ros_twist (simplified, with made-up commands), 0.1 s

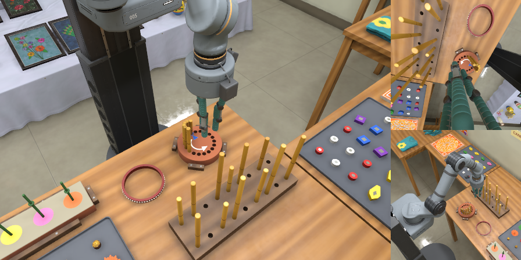R 541 -86 214, 0 0 -100, -58 -82 0, 24. Base. Camera 879 -428 752, -49 44 -75, 67 74 -1

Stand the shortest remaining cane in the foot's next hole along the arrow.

twist: {linear: {x: 0.194, y: -0.013, z: 0.081}, angular: {x: 0.00, y: 0.00, z: 0.00}}
gripper: {position: 0.024}
cmd_vel: {linear: {x: 0.000, y: 0.000}, angular: {z: 0.00}}
